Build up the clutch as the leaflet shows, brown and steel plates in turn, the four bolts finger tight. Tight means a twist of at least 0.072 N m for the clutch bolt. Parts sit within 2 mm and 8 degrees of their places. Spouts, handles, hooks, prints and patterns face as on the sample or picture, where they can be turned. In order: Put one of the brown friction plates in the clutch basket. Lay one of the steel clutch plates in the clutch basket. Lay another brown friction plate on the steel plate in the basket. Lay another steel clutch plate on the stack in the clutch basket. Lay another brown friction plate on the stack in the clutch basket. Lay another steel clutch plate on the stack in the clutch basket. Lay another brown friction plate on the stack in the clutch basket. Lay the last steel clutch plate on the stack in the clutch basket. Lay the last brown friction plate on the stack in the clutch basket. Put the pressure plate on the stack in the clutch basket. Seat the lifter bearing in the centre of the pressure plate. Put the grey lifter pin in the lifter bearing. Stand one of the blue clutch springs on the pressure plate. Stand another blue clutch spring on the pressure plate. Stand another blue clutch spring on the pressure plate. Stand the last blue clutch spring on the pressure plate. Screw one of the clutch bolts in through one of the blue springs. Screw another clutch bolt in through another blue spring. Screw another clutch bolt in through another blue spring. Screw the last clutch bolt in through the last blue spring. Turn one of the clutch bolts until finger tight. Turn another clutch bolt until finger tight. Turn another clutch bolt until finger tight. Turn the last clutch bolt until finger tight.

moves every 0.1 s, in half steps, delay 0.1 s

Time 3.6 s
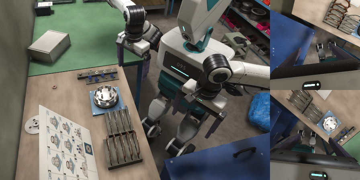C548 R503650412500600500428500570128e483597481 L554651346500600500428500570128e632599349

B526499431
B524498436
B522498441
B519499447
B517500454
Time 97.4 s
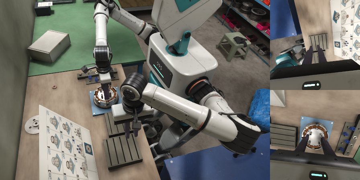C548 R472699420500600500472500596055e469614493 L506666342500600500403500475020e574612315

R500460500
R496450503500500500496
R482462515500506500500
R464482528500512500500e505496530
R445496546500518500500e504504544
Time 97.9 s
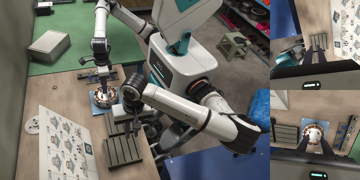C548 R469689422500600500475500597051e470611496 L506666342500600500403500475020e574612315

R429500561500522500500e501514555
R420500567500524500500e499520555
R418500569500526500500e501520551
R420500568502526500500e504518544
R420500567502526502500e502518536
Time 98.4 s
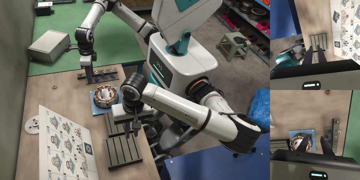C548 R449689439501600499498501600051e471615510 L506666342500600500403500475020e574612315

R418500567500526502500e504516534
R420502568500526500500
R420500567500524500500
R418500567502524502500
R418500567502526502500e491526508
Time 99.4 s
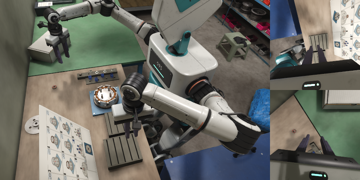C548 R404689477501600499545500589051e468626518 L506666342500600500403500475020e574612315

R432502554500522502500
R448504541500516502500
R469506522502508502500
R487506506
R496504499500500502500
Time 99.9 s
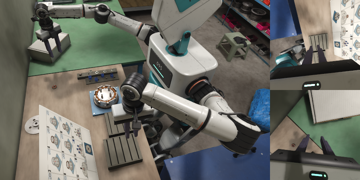C548 R390690489501600500558500581051e463632507 L506666342500600500403500475020e574612315

hold
R500500500
hold
hold
B500500503
B500500513
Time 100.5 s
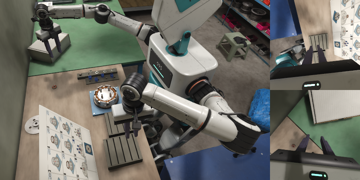C548 R390691489500600500558500581051e463632507 L506666342500600500403500475020e574612315

B500500526
R501500496 L502500498 B500500539
R499500496 B500500550
R499500496 L502500498 B500500560
B500500567
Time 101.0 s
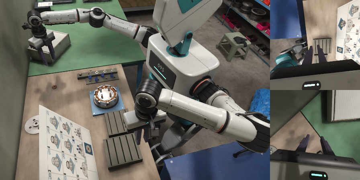C548 R385691467500600500548500588051e455632494 L518666335500600500407500464020e589612316

L502500500 B500500571
R500498500 B500500572
B500500571
B500500567
B500500561
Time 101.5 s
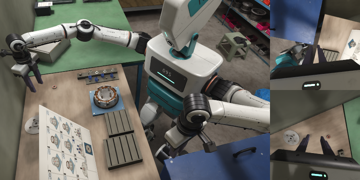C548 R385691416500600500523500597051e445632460 L548666324500600500420500440020e622612326

B500500552
B500500542
R498500502 B500500530
L498500500 B500500516
R497502505 L496500501
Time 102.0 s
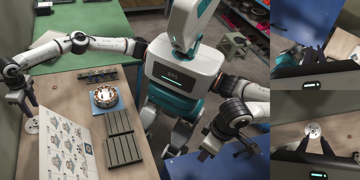C548 R393691382500600500504500600051e444632436 L570666322500600500433500426020e642612337

hold
R500500500
hold
hold
hold
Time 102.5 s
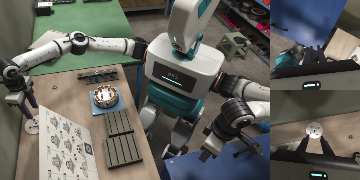C548 R393691381500600500504500600051e443632436 L570666322500600500433500426020e642612337

hold
R498506498
R496516499500502500500
R491536497500504500500
R487554496500506500500
R487564496
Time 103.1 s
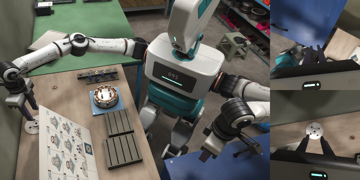C548 R392695381500600500505500600051e443634435 L570666322500600500433500426020e642612337

R491564495500504500500
R493556497
R498546498
R500530500
R500516502
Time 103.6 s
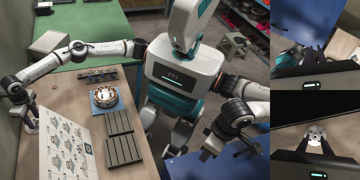C548 R390711380500600500508500600051e442642433 L570666322500600500433500426020e642612337

R500506500
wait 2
R500500500500500500460
R500500500500500500460
R500500500500500500460
hold
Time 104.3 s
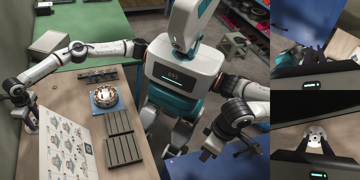C548 R390713380500600500508500600051e442642434 L570666322500600500433500426020e642612337

R500500500500500500466
hold
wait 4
R500494500
R500484500
R504464501
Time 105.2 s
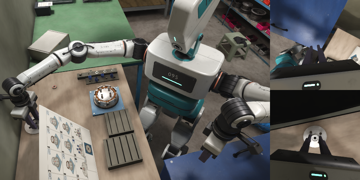C548 R390712380500600500508500600034e442642434 L570666322500600500433500426020e642612337

R511448506
R532442523500496500500
R551444538500492500500
R567446547500492500500e492458595
R576448552500490498500e498468594
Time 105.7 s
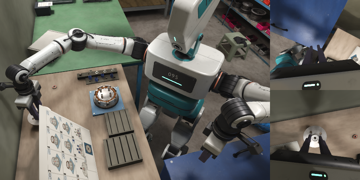C548 R398698386499600500504500600034e440634446 L570666322500600500433500426020e642612337

R581454555502490498500
R583462557502490498500
R585472558502490498500
R587482560502488498500
R591492557502488498500
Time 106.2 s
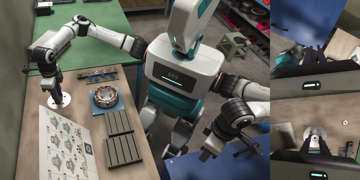C548 R421688401499600500495500600034e440631471 L570666322500600500433501426020e642612337

R595498555501488496500e508522557
R599500546501488496500
R601500535502488498500
R602500529502488498500
R604498527502488498500
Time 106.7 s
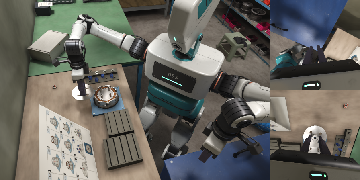C548 R448688413499600499483500599034e442637486 L570666322500600500433501426020e642612337

R598500528502490498500
R592500527502490498500
R568502519501492496500
R538504510
R517508503502498498500
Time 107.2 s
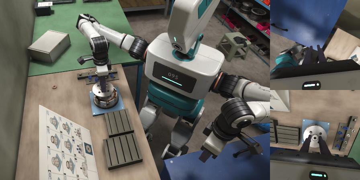C548 R470688420499600500474500597034e443637488 L570666322500600500433500426020e642612337

R506510501
R502508500e501496504
R500504500
hold
hold
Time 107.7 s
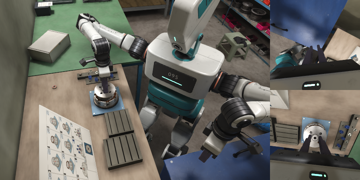C548 R472690420500600500474500597034e443636488 L570666322500600500433500426020e642612337

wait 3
R502500500
R502502500
R502506500
R502508500
R500508500
R500506500
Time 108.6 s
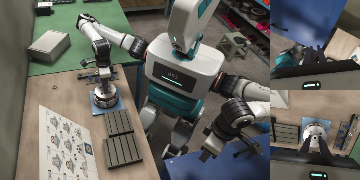C548 R472691420500600500474500596034e442636487 L570666322500600500433500426020e642612337

hold
hold
hold
R500504500
R500510500
R500518500
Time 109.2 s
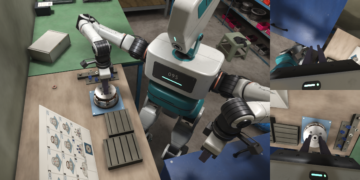C548 R472692420500600500474500596034e442637487 L570666322500600500433500426020e642612337

R500524500
R500522500
R500514500
R500506500498500500500
R500502500498500500510
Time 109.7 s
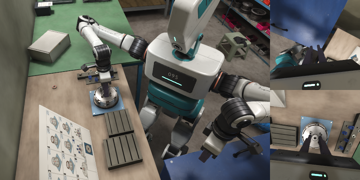C548 R472698420500600500474499597034e442639488 L570666322500600500433500426020e642612337

R500500500500500500500
hold
hold
hold
hold
R500490500
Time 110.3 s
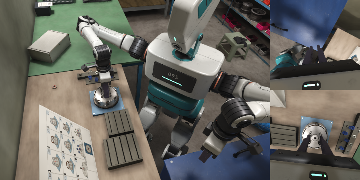C548 R472698420500600500474500597044e442640488 L570666322500600500433500426020e642612337

R500480500
R498468500
R492462503500500500496
R469474509
R442490516
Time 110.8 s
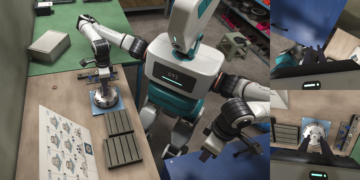C548 R470691420500600500474500596044e442638488 L570666322500600500433500426020e642612337

R419498522
R405500526
R400502529
R398502530
R398500530
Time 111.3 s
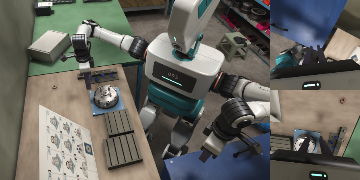C548 R446690427501600499474501597040e445650497 L570666322500600500433500426020e643612337

R397500528
R397500528
R398502530
R396502530
R397504528
